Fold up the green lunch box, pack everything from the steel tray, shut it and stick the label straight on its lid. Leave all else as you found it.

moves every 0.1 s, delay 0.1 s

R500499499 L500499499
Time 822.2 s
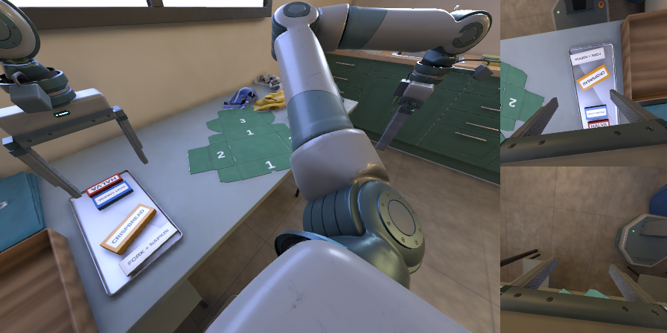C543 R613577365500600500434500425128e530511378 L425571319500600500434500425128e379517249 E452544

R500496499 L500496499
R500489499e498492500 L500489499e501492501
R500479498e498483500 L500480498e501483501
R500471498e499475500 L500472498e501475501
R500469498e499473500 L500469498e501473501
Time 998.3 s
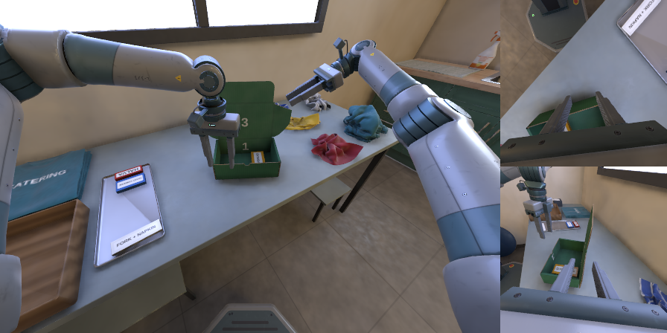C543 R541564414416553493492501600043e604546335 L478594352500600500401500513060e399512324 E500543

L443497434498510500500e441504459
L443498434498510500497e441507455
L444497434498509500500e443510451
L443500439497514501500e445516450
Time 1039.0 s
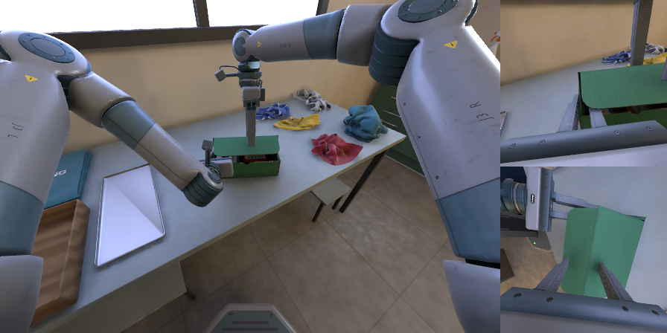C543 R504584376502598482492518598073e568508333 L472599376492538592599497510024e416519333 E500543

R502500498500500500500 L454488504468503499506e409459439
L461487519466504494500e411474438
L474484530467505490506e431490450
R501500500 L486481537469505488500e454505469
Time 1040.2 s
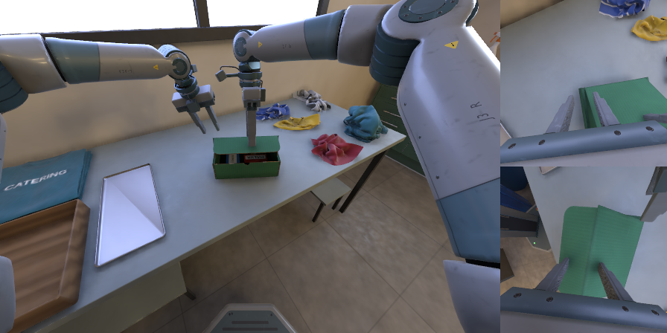C543 R505584376502598482492518598073e568508333 L464589402519594528598479505047e396518325 E500543

L553517531489501496503
L556526520
L555536507497501499500
L543543494
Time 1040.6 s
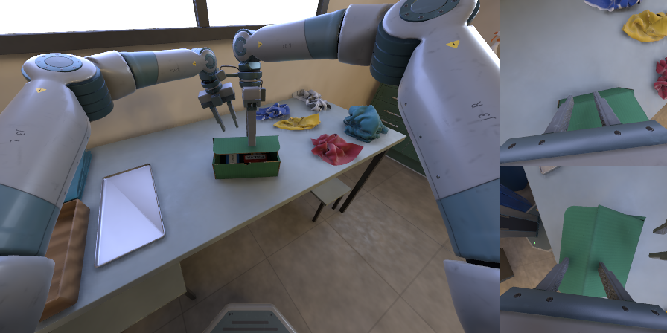C543 R505584376502598482492518598073e568508332 L485596416525596511596474506050e421528337 E500543

L526541488501500500500
L511527489
hold
hold
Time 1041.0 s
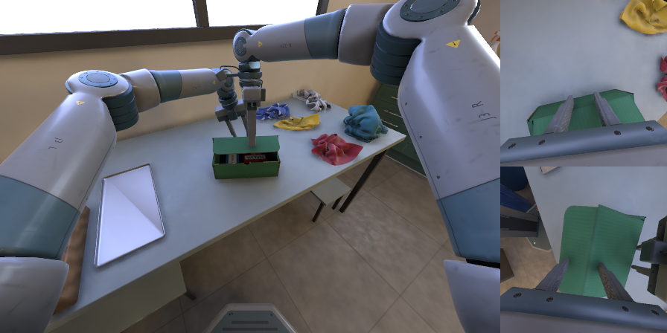C543 R505584376502598482492518598073e568508332 L496609414525596510596474506050e427535340 E500543

hold
hold
hold
hold
R501504501513500501500
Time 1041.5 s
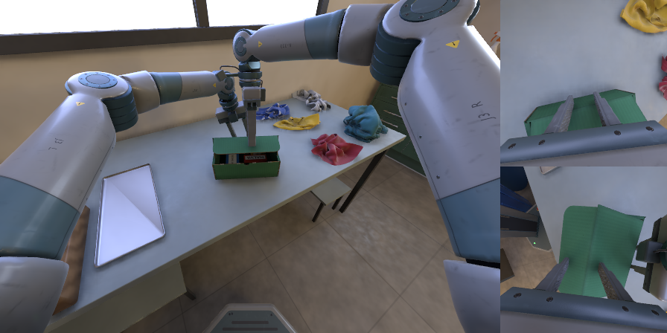C543 R505584376502598482492518598073e568508332 L496610414525596511596474505050e427535340 E500543

R501508503526500502500
R501509503533500503500
R500508504532500503495
R499509506527500503500e508475484
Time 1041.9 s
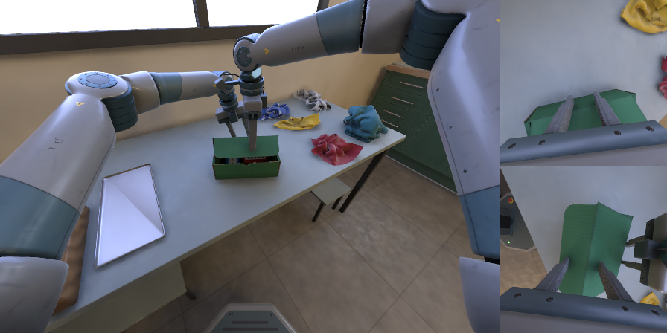C543 R505586377500600509492491599072e575501328 L496610414525596511596474505050e427535340 E500543

R498511508523500502495e500481488 L500500499
R498512508518499502500e495488492
R498512507514499501496
R499513504
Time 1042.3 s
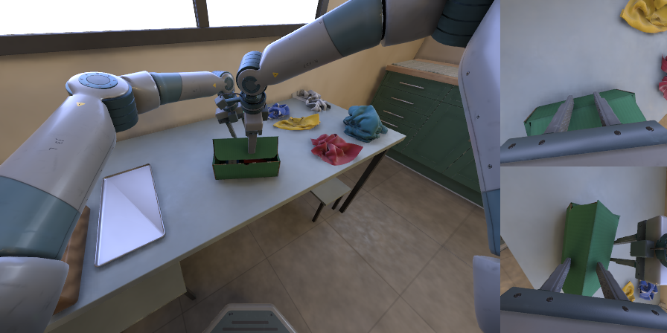C543 R504590380498594535492465593059e577492323 L496610414526596511596474505050e427535340 E500543

R500514500505500500497
R501516498
R501517496502500500500
R501516496503500500500
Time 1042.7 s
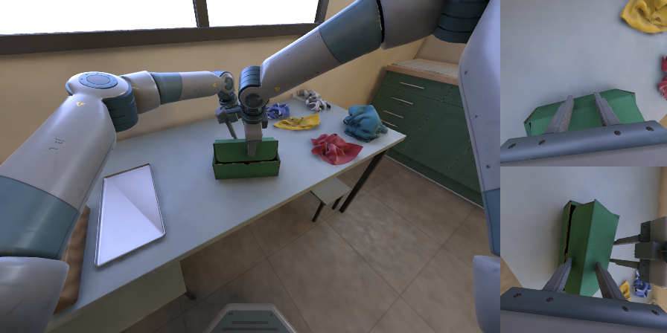C543 R504594380497591541492459591058e575491323 L496610415525596511596474505050e427535340 E500543

R501515495502500500506e501512508
R501512494489500499500e512533519
R502509492473501497500e517557531
R502509489467500497500e512559531
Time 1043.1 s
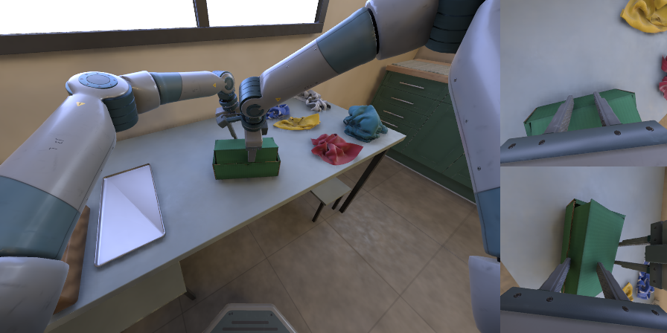C543 R504599379497592538492462592064e576494325 L496610414526596511596474505050e427535340 E500543

R502512487474500498500
R501515487485499500520
R501517489
R501516492498500500506
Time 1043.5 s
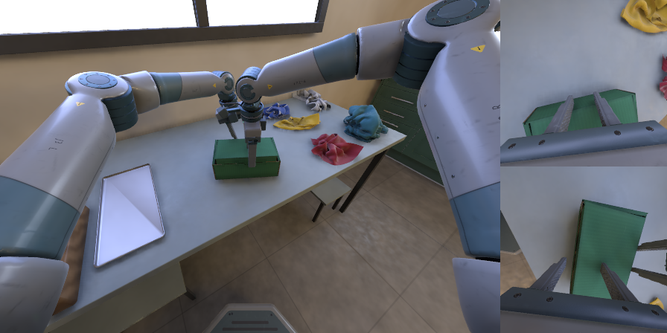C543 R505603375499599512492488599085e579509332 L496610414525596511596474506050e427535340 E500543

R501515495
R501511497499500500505
hold
hold
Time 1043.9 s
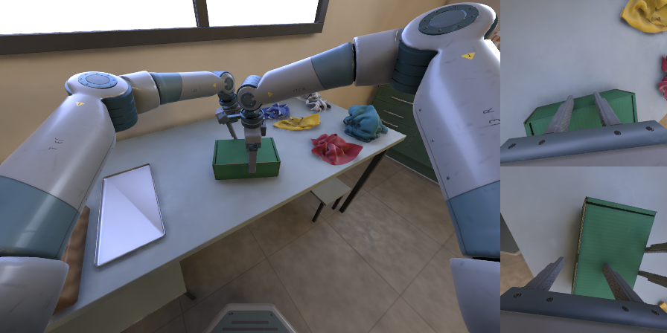C543 R505607374499599512492488599096e579512333 L496610414526596511596474506050e427535340 E500543

hold
E501500
E514498
E539493
E572486
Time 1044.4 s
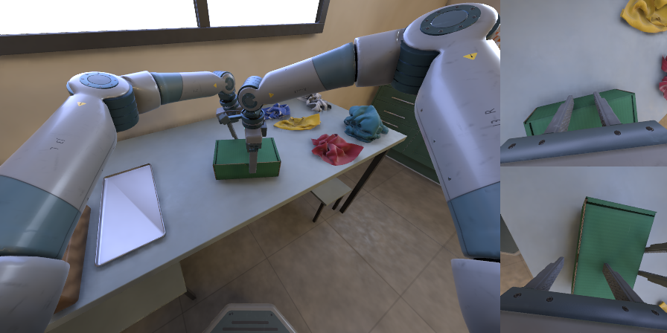C543 R506607375499599512493488599096e580512333 L498610414526596510596474504050e428535341 E501543

E604480
E630475
E648472
E656470
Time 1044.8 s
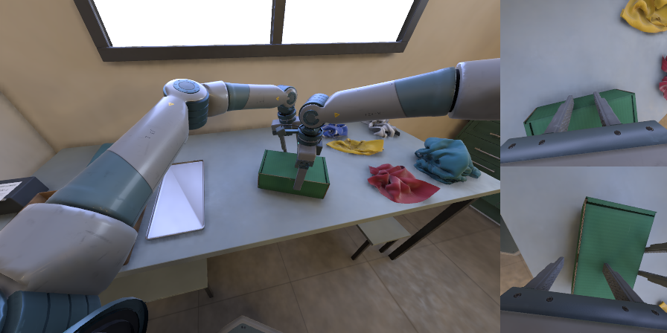C539 R558608363504599512529488595096e612513297 L565611403528596500591474469050e473537360 E522539

E655470
E642472
E620477
E590483
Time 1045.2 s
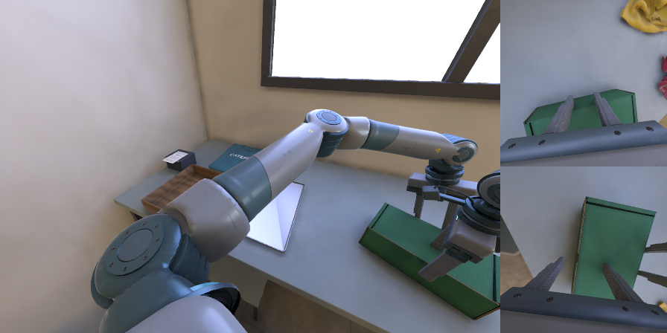C531 R627611302510599507581488557096e630516217 L657614329522596483554474420050e558539351 E559532

E556489
R499503499499500501500
hold
hold
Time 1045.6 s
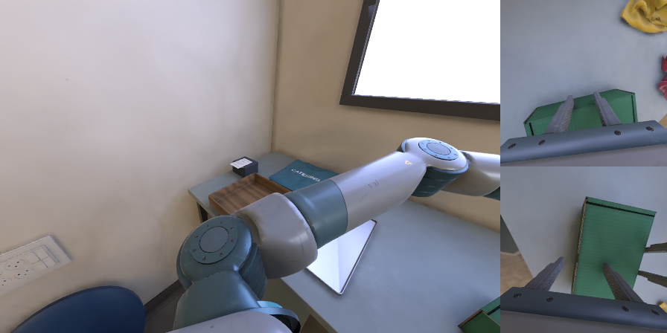C528 R643612260512599504595487530096e620517179 L680615277516596477527474407050e592540329 E577528

hold
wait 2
R499488499 L504491504
R501475498500500502474 L507480510
R514466492501500504500 L503463524
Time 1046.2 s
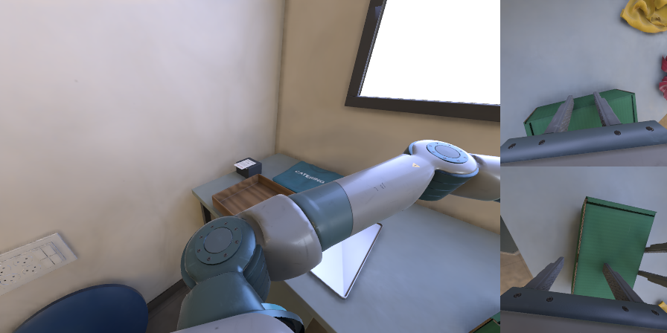C528 R643612259512599503595488529096e619517177 L681615275516596477526474407050e594540327 E578528

R528468485503500506460 L491450538
R539473479505499508474 L476448550502501500500e477469535
R544476478506499509463 L463457556505503500496
R545477477506499509500 L451472557509506500500
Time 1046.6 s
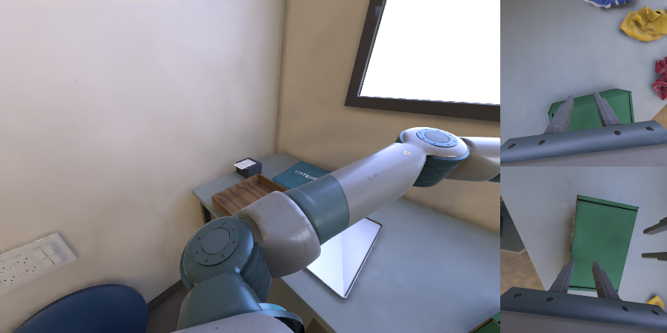C528 R651601255506600506596492529043e619517172 L679601286516596478525474407050e589533333 E578528

R543478478505500508500 L442483557512508501494
R530484484504500505500 L436491556513509501500
L433495556514509501500
L432497555514510501500
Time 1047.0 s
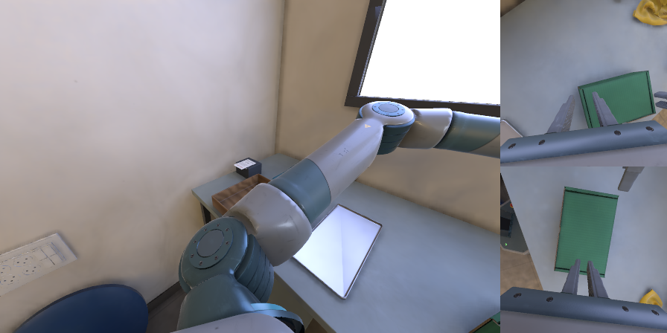C528 R666595248496599513596500529017e621522168 L662593305515598488518485403044e575523351 E578528

L432497555514510502495e452488540
L433498555514509502500e451490537
L434498554514509502500e449494536
L434498554514509501500e447498535
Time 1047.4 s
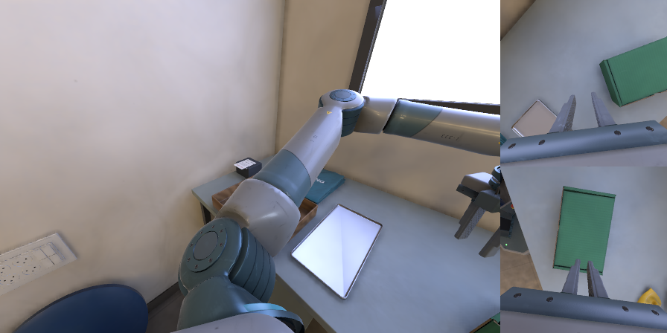C528 R667594247495599513596500529017e621523168 L642592322514599500508499400039e557518366 E578528

L434497554514509501496e445502534
L434496554514509501500e443506532
L434496554514509502497e441511531
L434496554514509502500e439516529
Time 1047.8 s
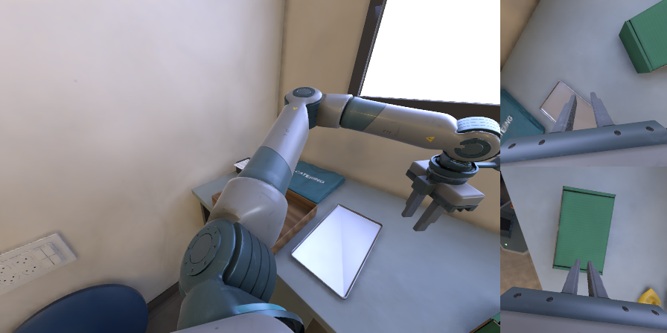C528 R667594247496599513596500529017e621523168 L620592340515598515498515401035e537518379 E578528

L435496554515509502500e437522528
L434497554515509501500e434529525
Re500499505 L435497554515509501497e432537523
L434498554514509501500e428547520
